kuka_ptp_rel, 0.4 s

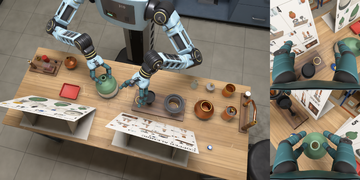R joints 52 25 -58 120 -128 79 -72, 437 56 179, 33 54 -78, 85 -52 0, 42, tips 19 -30 131, 19 29 131, -19 29 131, -19 -29 131. L joints 19 48 -1 132 58 -94 105, 478 251 230, 58 -23 -78, -37 -93 0, 112, tips 19 66 131, 19 -66 131, -19 -66 131, -19 66 131. Torso joints 636. Base. Camera 801 476 1214, -33 -21 -92, -43 90 -5

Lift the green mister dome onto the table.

R: PTP_REL {A1 -0.18, A2 0.12, A3 -0.13, A4 0.01, A5 -0.16, A6 -0.22, A7 -0.04}
R: GRIP(42.8)
R: SET_middle({middle_x 0.0, middle_y -4.2, middle_z 0.0})
R: SET_ring({ring_x 0.0, ring_y 4.2, ring_z 0.0})
